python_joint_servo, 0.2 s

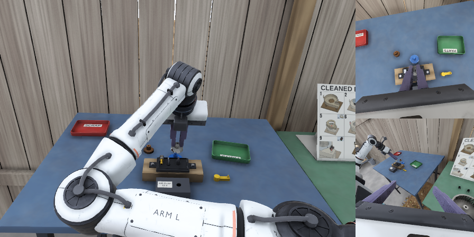R joints 70 40 -18 135 -80 89 45, 334 -54 247, 31 78 -54, 77 -54 -33, 128. L joints 97 102 -69 116 86 -93 -147, 374 534 111, 41 16 -90, 36 -93 0, 12. Torso joints 248. Camera -232 334 520, 84 28 -46, 34 -94 6
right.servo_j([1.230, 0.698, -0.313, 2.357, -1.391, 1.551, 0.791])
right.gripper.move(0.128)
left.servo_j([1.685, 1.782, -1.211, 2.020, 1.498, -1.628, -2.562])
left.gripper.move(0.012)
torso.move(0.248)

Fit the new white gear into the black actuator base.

right.servo_j([1.214, 0.696, -0.307, 2.365, -1.399, 1.553, 0.788])
left.servo_j([1.747, 1.857, -1.290, 2.038, 1.492, -1.613, -2.609])
left.gripper.move(0.000)
torso.move(0.251)
